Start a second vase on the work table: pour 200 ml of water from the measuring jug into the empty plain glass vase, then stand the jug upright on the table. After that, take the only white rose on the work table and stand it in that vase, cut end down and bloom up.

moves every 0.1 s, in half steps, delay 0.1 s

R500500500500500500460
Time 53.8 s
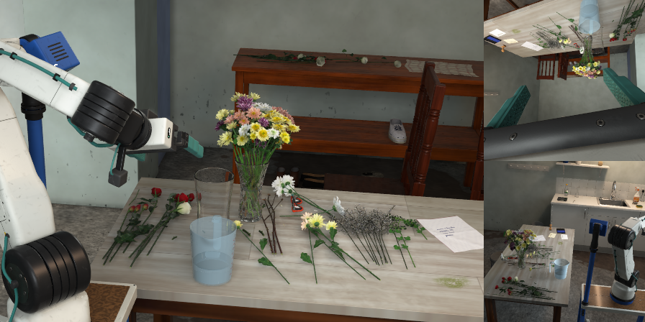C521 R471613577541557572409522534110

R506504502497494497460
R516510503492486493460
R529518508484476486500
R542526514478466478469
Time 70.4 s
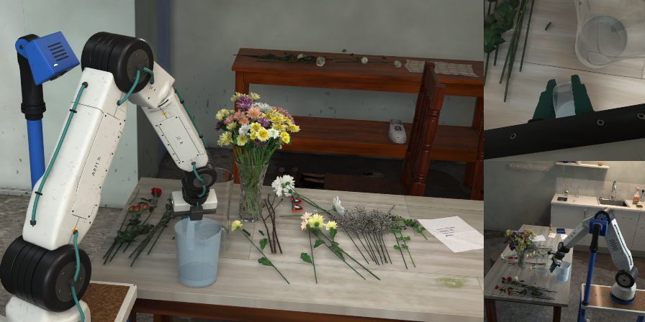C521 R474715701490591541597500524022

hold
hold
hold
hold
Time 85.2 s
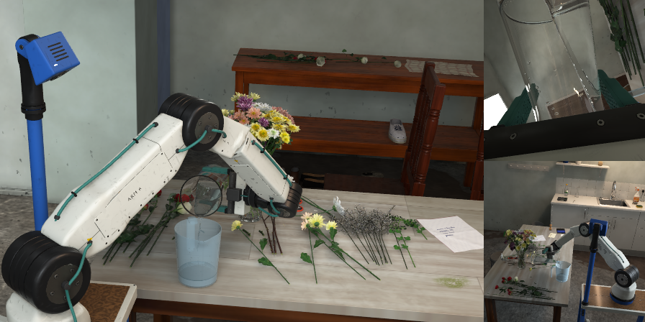C521 R481690716408505539497598480089

hold
hold
hold
hold
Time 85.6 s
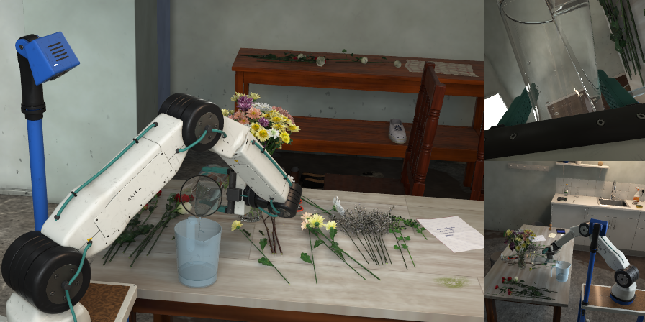C521 R481690716408505539497598480089

hold
hold
hold
hold
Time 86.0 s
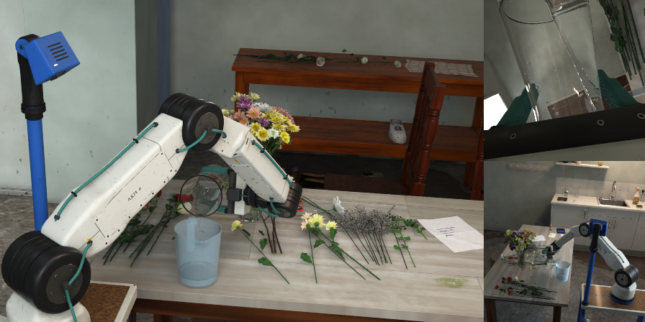C521 R481690716408505539497598480089

hold
hold
hold
hold
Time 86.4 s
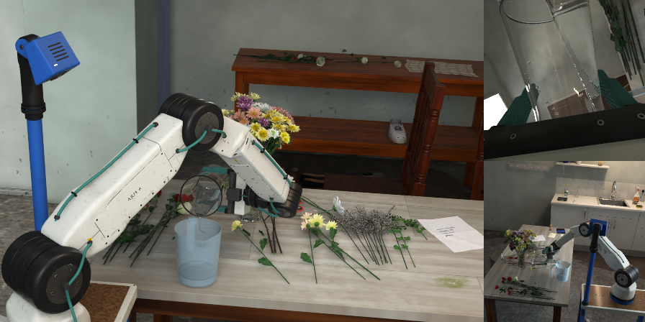C521 R481690716408505539497598480089

hold
hold
hold
hold
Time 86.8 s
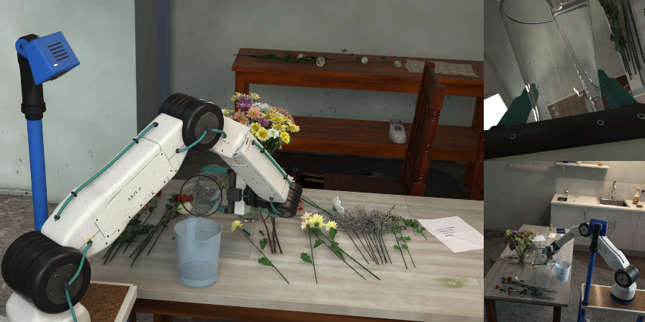C521 R481690716408505539497598480089

hold
hold
hold
hold
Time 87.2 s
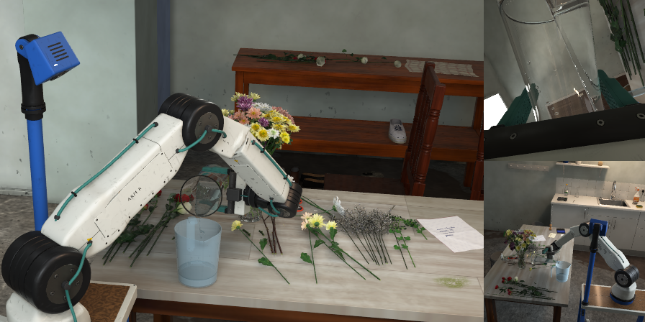C521 R481690716408505539497598480089

hold
hold
hold
hold
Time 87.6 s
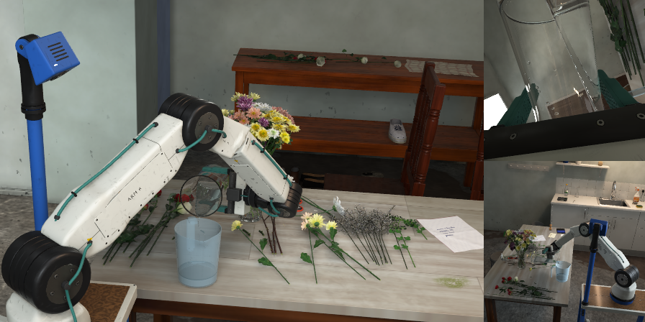C521 R481690716408505539497598480089

hold
hold
hold
hold
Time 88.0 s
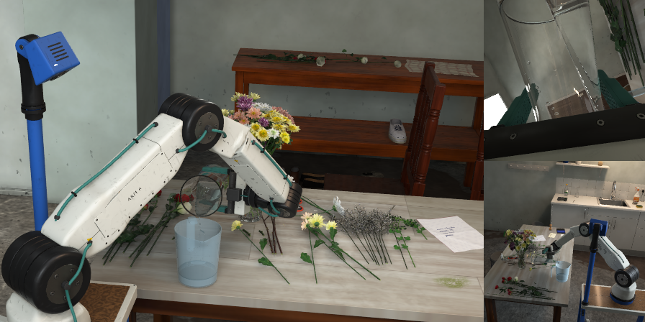C521 R481690716408505539497598480089

hold
hold
hold
R498494499504500499500
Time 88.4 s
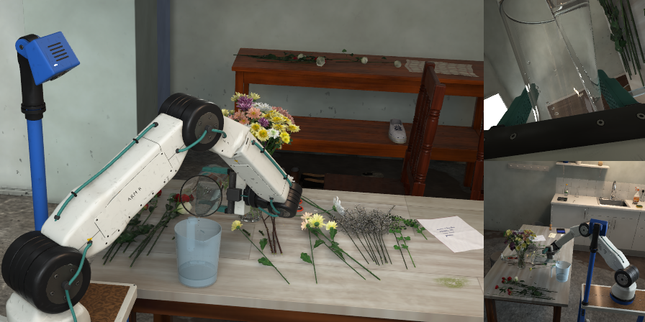C521 R481690716408505539497598480089

hold
hold
hold
hold
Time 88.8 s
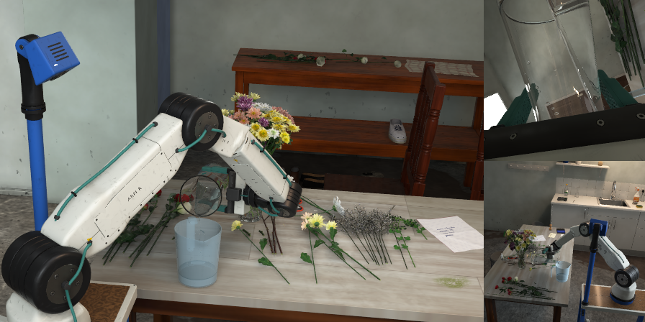C521 R481690716408505539497598481089

hold
hold
hold
hold
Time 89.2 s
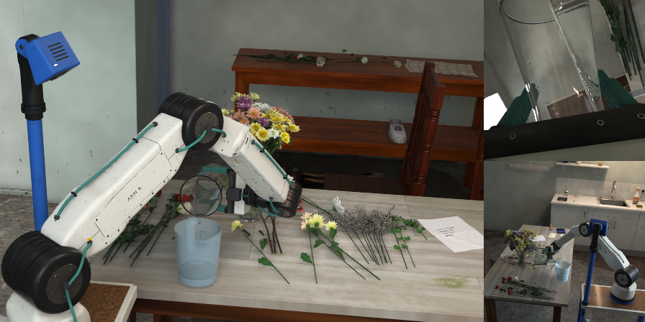C521 R481690716408505539497598481089

R500500500497500501500
R500502500495500503500
R500504500493500502500
R499506502493500502500
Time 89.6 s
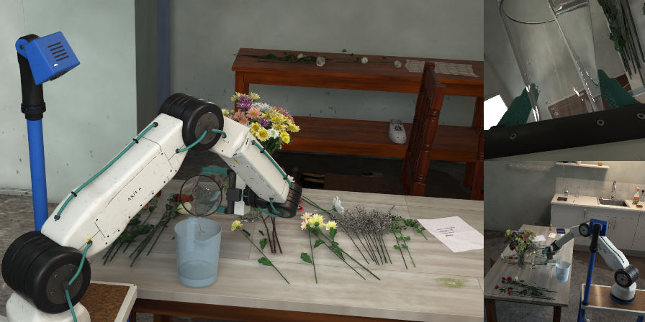C521 R481691716408506539496597476089

R501506503493500502500
R501504503493500502500
R500502500496500501500
R500502500496500501500
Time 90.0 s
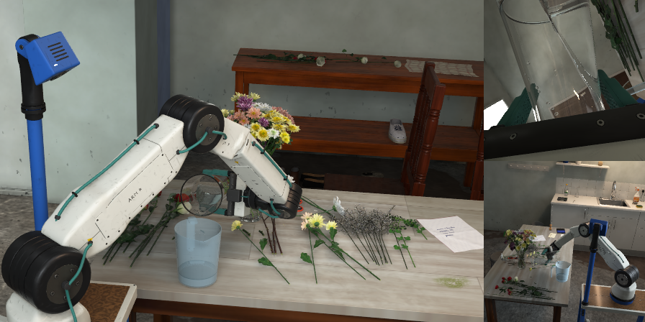C521 R481693716408508539496595470089

R500500500497500501500
hold
R500496500500500500500
hold
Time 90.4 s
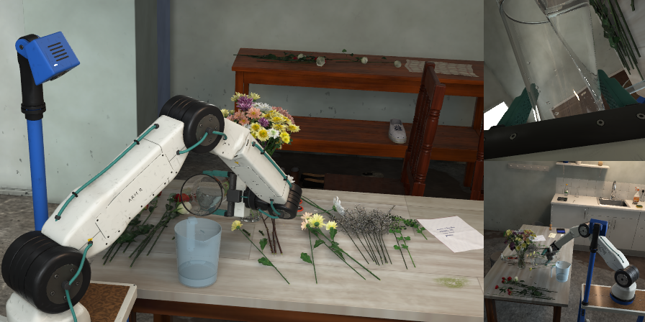C521 R481693716408509538495595468089

hold
hold
hold
hold
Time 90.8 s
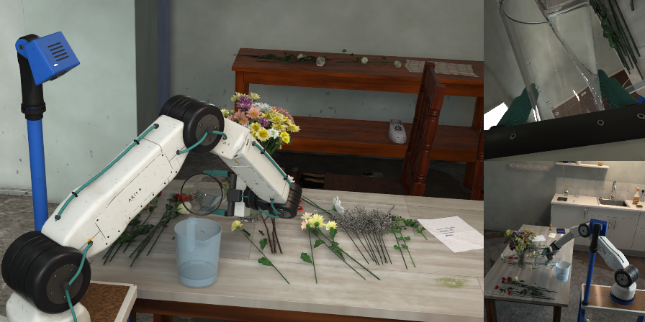C521 R481693716408509538495594468089

hold
hold
hold
hold
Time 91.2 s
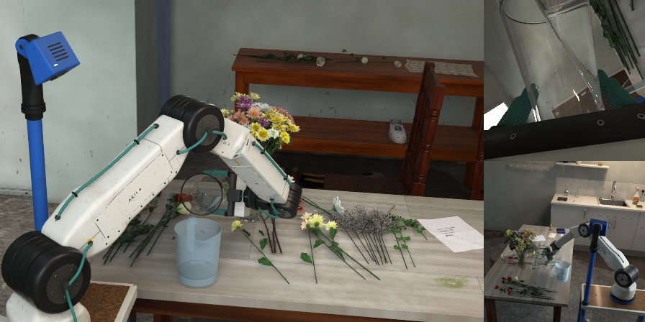C521 R481693716408509538495594468089

hold
hold
hold
hold
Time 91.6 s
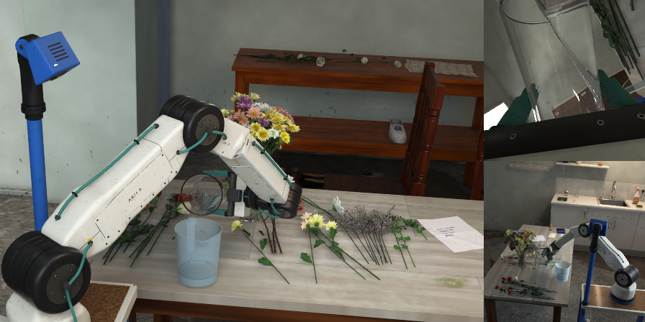C521 R481693716408509538495595468089

hold
hold
hold
hold
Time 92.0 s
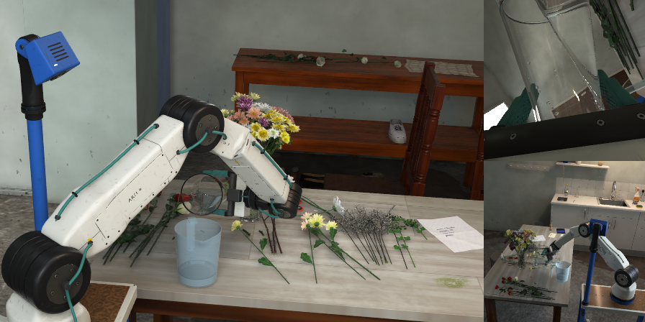C521 R481693716408509538495595468089

R498498499
R498500499497500501500
R500502500493500502500
R501504503489500503500
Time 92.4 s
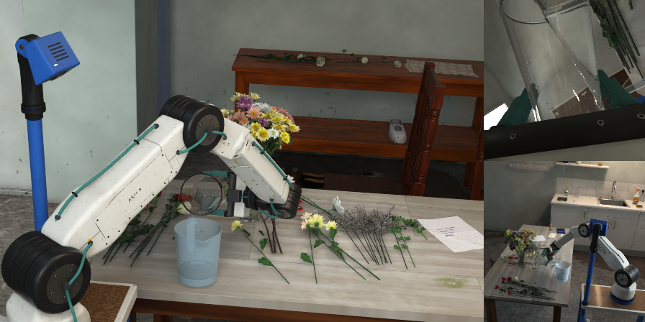C521 R481694716408509538495593464089

R501506504484500503500
R503508505482500504500
R505510504478502503500
R505510504473504504500
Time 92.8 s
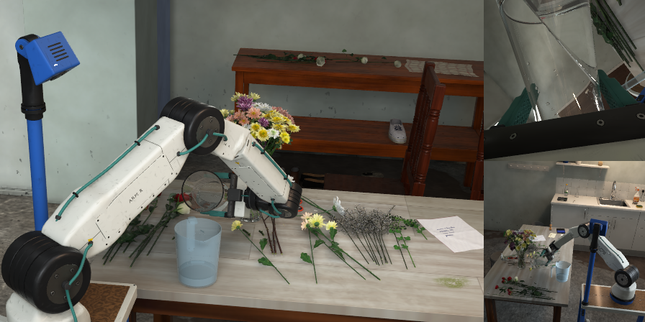C521 R482696717408513537492586450089

R506506508470504507500
R507506511468504506500
R508506509466504506500
R506504508466506508500
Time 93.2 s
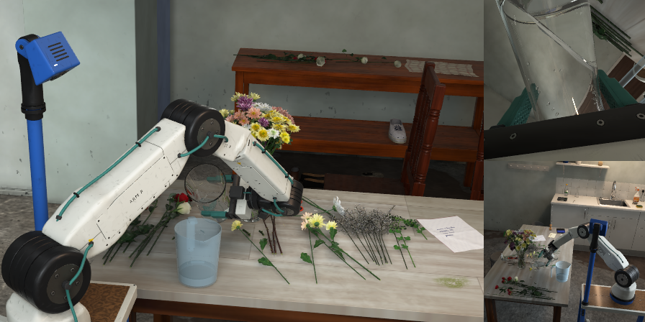C521 R483698719408519535487570429089

R506508508466506508500
R506508508466504508500
R504508506466504508500
R503508505465504510500
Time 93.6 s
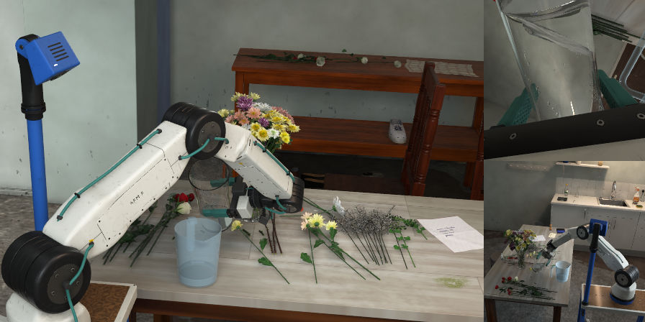C521 R485701721408522533481549415089

R503510503465504510500
R503512503468504508500
R502510501470502507500
R500510500472502508500
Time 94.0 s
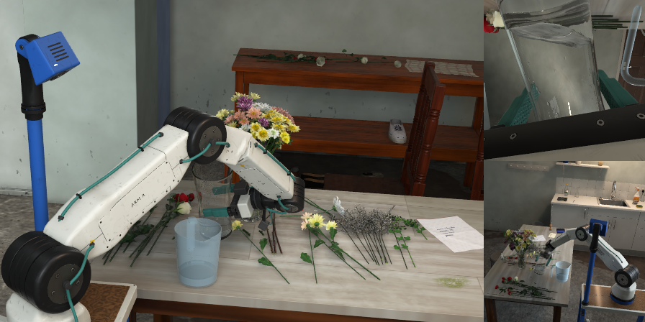C521 R485704721408525528476520405089

R498506499477502507500
R498504499482500504500
R499508497486500504500
R501512498488500504500
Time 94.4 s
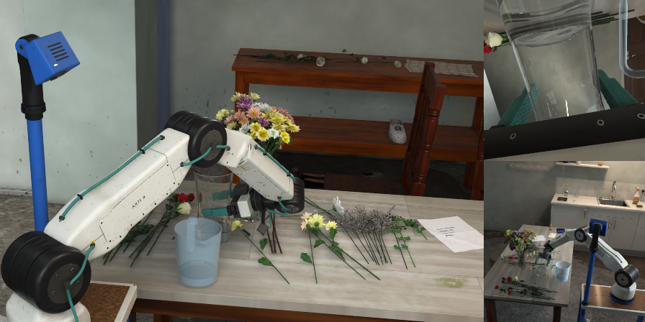C521 R485707721407526525475504403089

R501514498
R500514500
R500514500500500500500
R500512500
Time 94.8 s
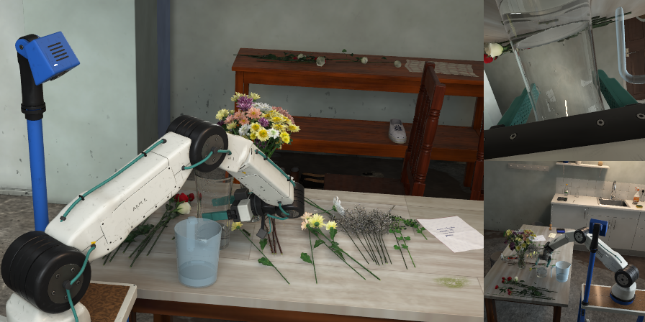C521 R485710721406526524475501403089

R500506500
R500504500500500500521
hold
hold
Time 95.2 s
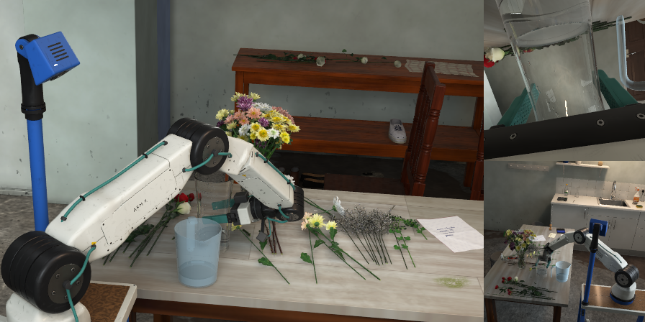C521 R485712721406526524475500403089

hold
hold
hold
hold
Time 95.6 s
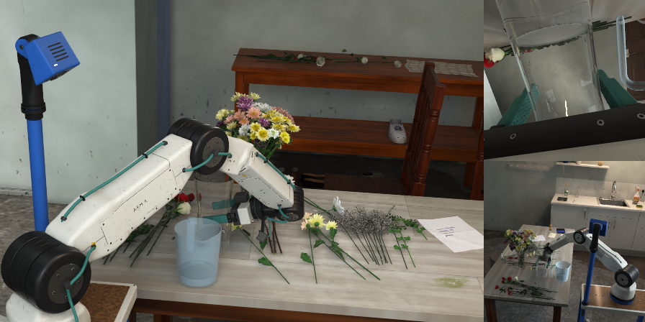C521 R485712721406526524475500403089

hold
hold
hold
hold
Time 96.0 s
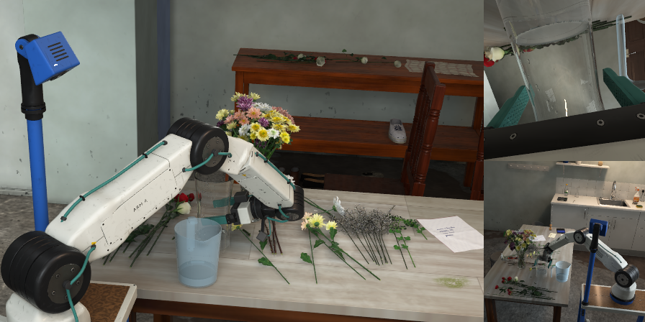C521 R485712721406526524475500403110

hold
R519496494
R542490488
R568482480499500497500
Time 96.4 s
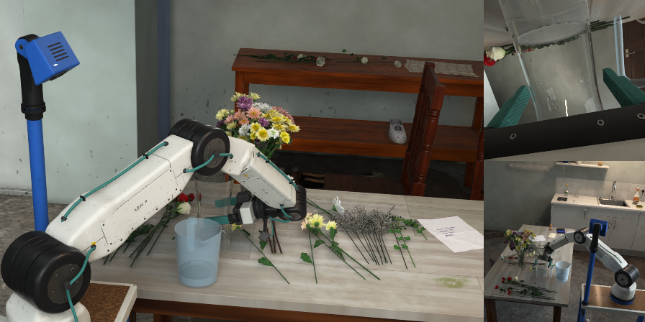C521 R490711720406526524475501403110

R587476474499498491500
R603474462498496474500
R608472454497496459500
R600462453494500454500
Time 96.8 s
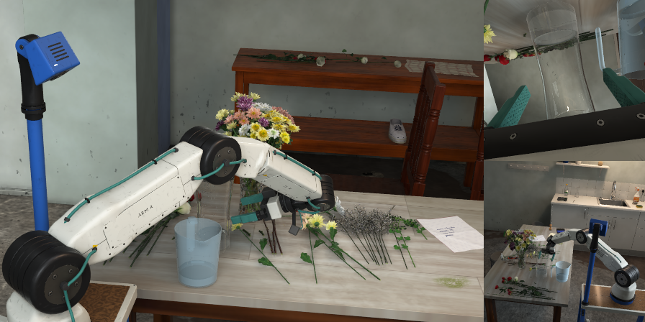C521 R511705712412543522478503403110

R583454458494502454500
R547442471497504457500
R509438484504502461500
R471440492520490466500
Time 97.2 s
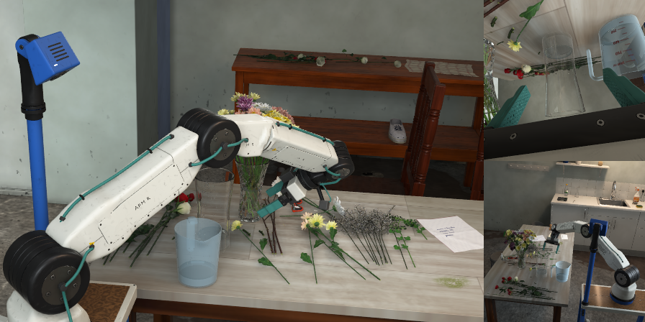C521 R522693705431568523477509403110

R448448491533478471460
R447460489540466473460
R455472483544456475460
R463482484544450475500
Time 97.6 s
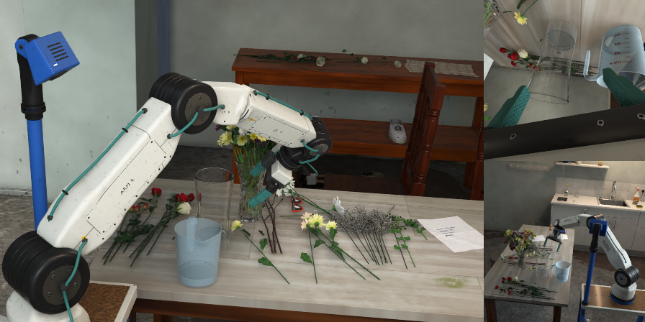C521 R512685703440574528506540408103

R468484483542450474460
R470490484542450474484
R470492484540450473500
R468494483538450473500
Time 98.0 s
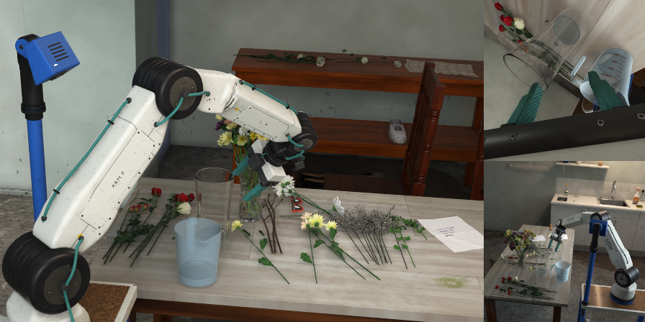C521 R505682700443576530542559431070

R465494484537450470500
R463496484537450466500
R459496484536452461500
R453498482531454458500
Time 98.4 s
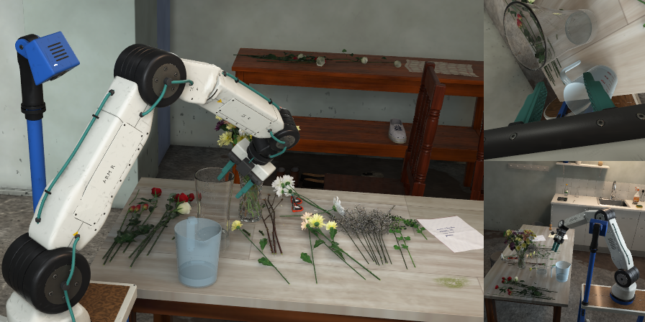C521 R496681696453581533580556477056

R448502479528456454500
R442508477525460449500
R442516477524464447500
R445528482518472451500
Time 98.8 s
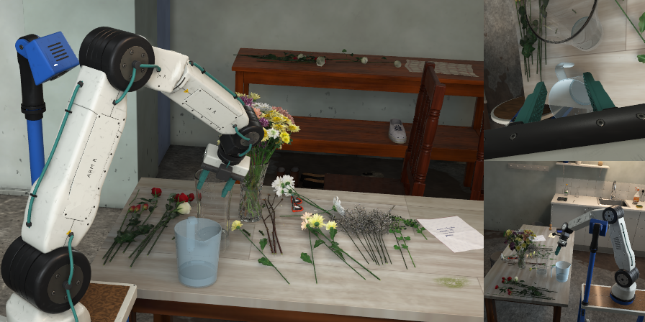C521 R484683691474589539597523513056

R453540489513480460500
R469540498506488475500
R482536504502494486500
R492522504
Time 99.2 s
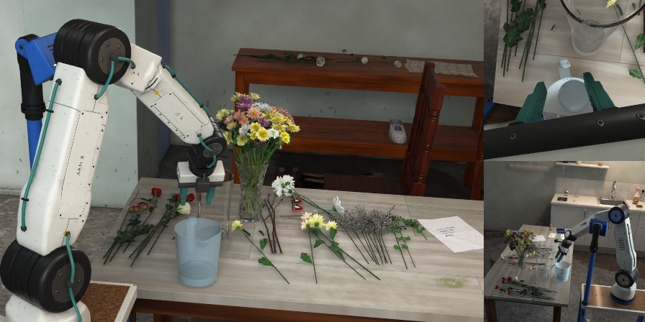C521 R477692690489590542597501524056

R497506501
hold
hold
R497518509
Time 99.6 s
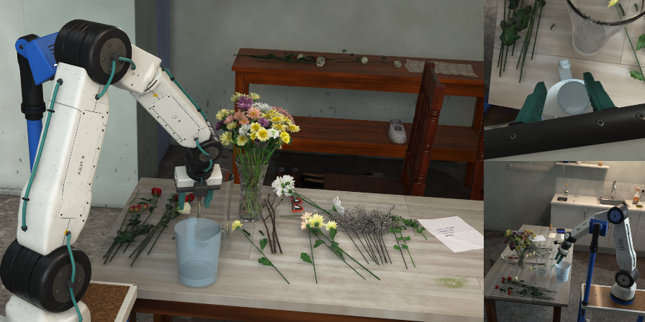C521 R476693691489590542597500524056

R496538520
R493556527
R492564531
R492564531
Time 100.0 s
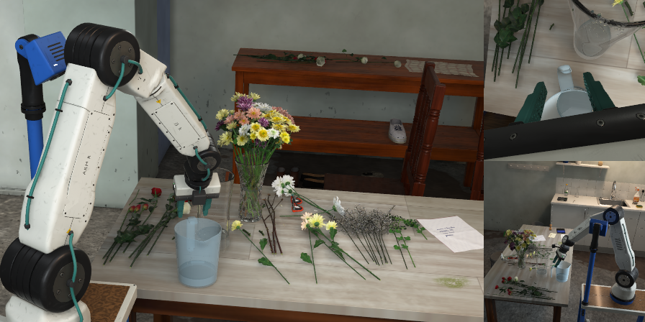C521 R475704696489590542597500524056

R493554527
R495544522
R495536515
R497520508
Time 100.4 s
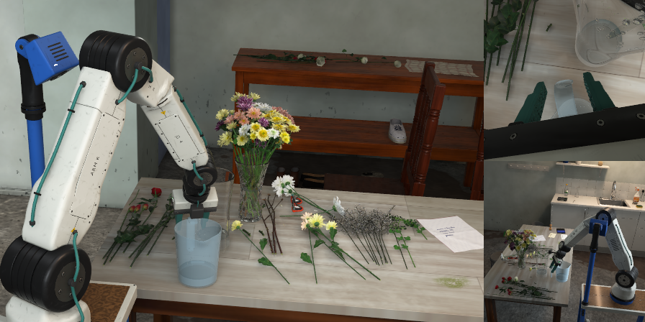C521 R474714701489590542597500524056

hold
hold
R500500500500500500460
R500500500500500500460
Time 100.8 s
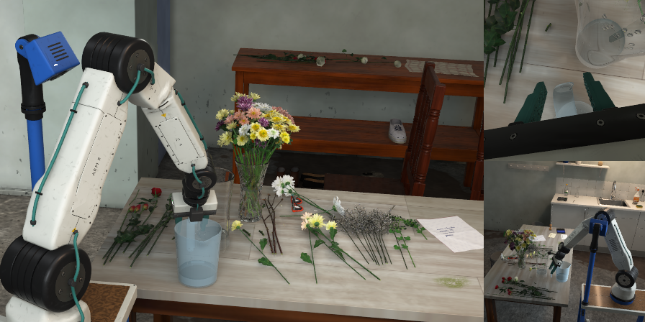C521 R474715701489590542597500524056

R500500500500500500460
hold
R498500499500500500464
hold
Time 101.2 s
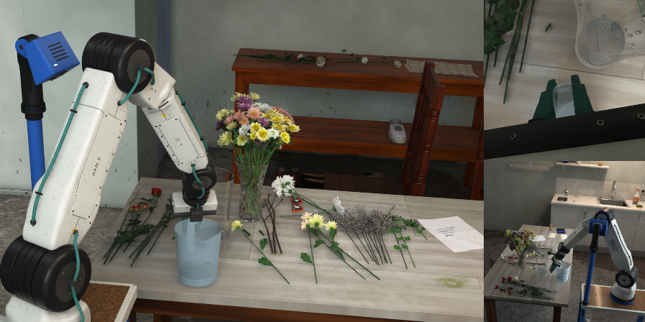C521 R474715701489590542597500524022

hold
R500500500
hold
hold
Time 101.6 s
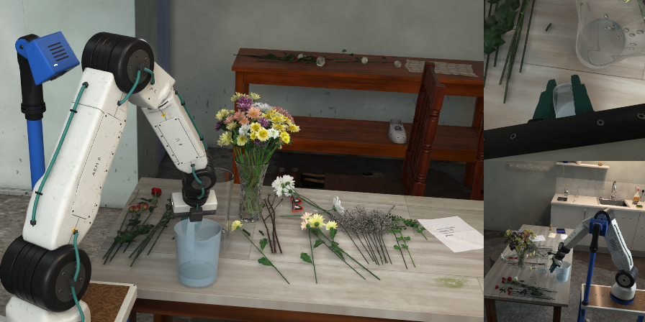C521 R474715701490590542597500524022

R497482497
R493464496
R482450498502496501500
R466442501504492501500
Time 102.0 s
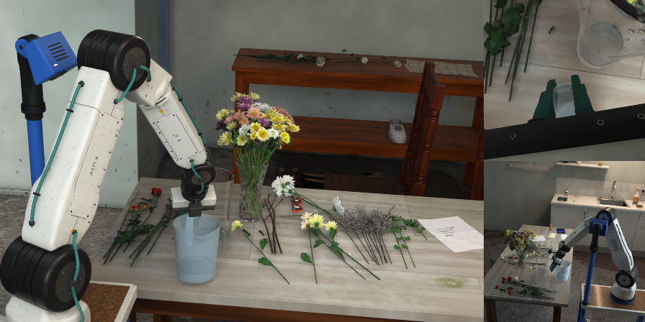C521 R472709701488589543597500525022

R442434510506486502500
R425430522508482503500
R419424534511480504500
R420420545515478507500
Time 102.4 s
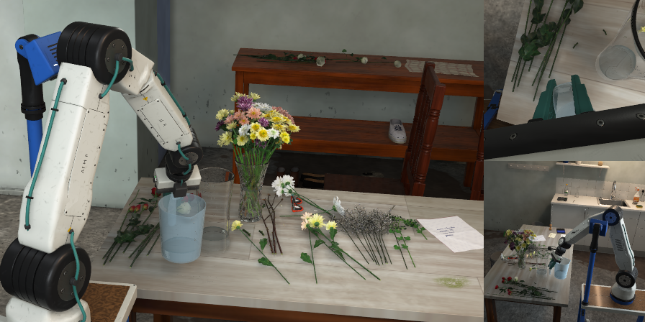C521 R457694706481586548593500536022

R427416556518476510500
R433414562519478513500
R438414568523478514500
R443414572525478514500
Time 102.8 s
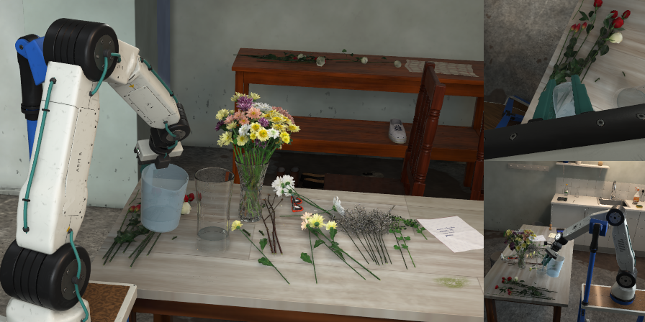C521 R441675719465575556586501551022

R460420571523478518500
R478426566527478521500
R508436559529478526500
R536442552532478530500
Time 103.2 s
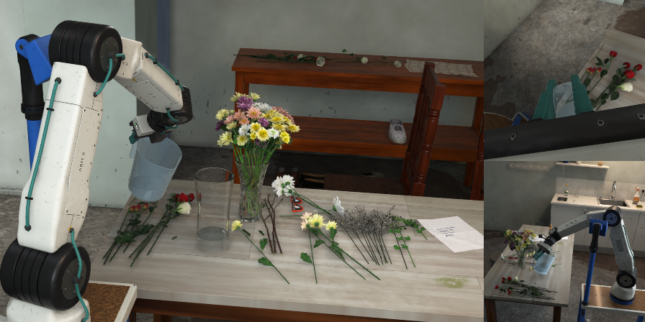C521 R435661732447559561577502564022

R561452543534478530500
R575460533534478532500
R573470526530482529500
R560476522523486525500
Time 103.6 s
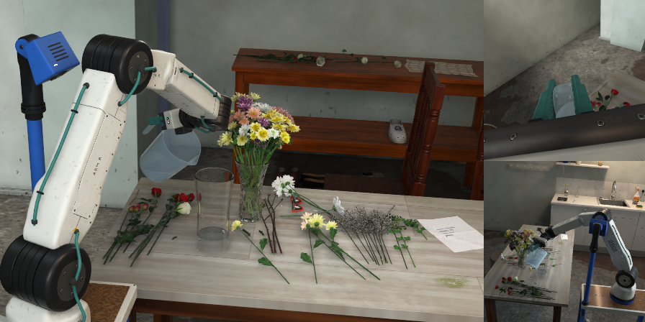C521 R450650741425525561564501577022

R542482514515490518500
R527490509510494509500
R511492504507498504500
hold
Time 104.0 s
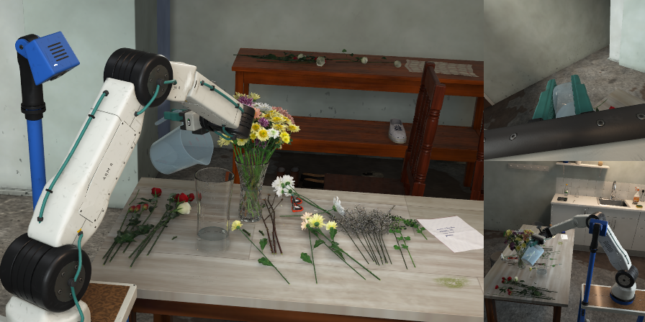C521 R457648744420512559559500581022

hold
hold
hold
hold
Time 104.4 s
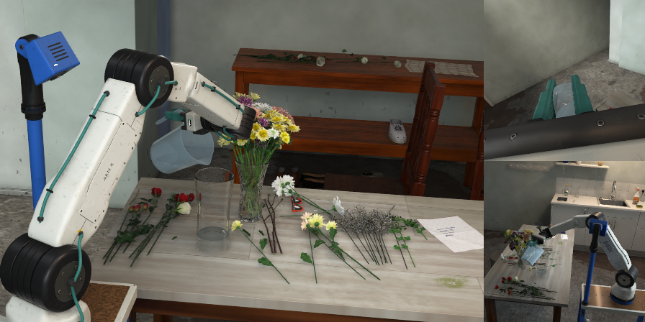C521 R457648744420512559559500580022

hold
hold
hold
hold
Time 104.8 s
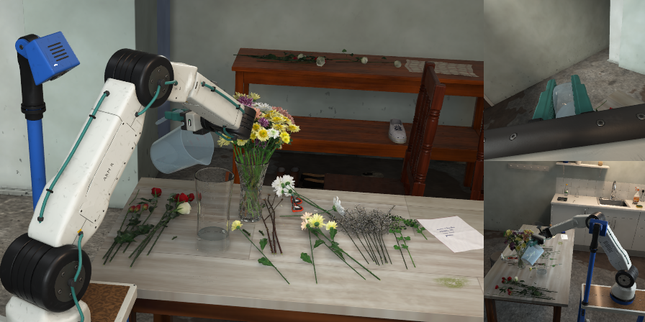C521 R457648744420512559559500580022

hold
hold
hold
hold
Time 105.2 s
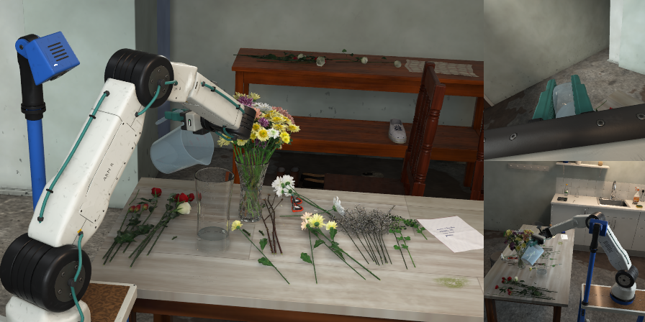C521 R457648744420512559559500580022

hold
hold
hold
hold
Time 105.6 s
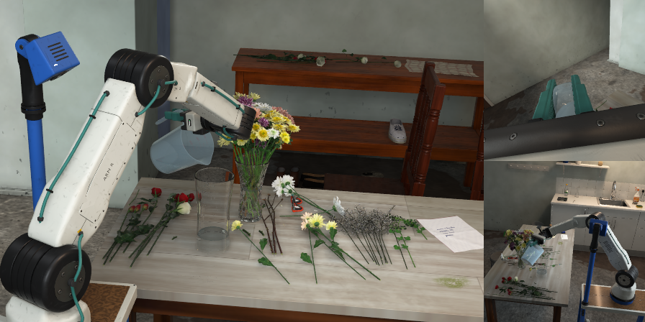C521 R457648744420512559559500580022

hold
hold
R503498499
R506492496504500508500
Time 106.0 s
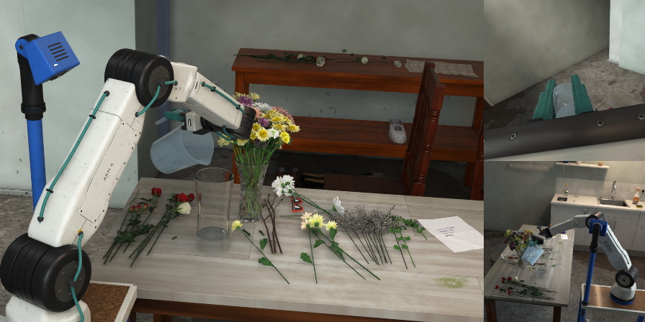C521 R457648744420512559559500580022

R511486491508500513500
R516482489510500514500
R516480489511500512500
R514482490509500511500
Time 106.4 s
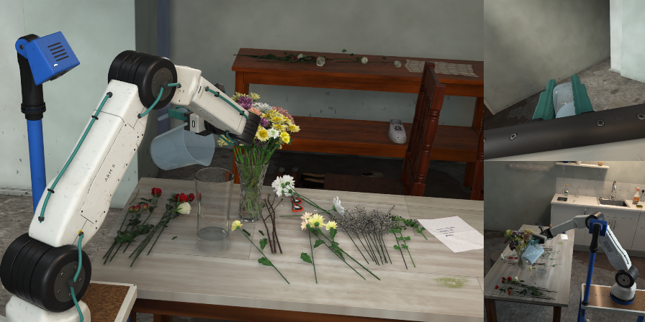C521 R460644741420500559559500580022

R514484490509500511500
R514488490509500511500
R511490491507500511500
R508490494506500508500
